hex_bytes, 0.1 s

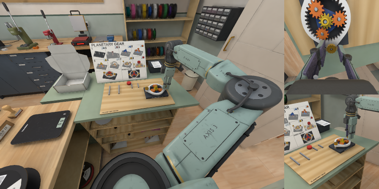R 163 417 517, 0 100 0, 3 0 100, 32. Camera 490, 0 70 71, 100 0 0

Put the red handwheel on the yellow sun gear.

80C804742800800800BAC
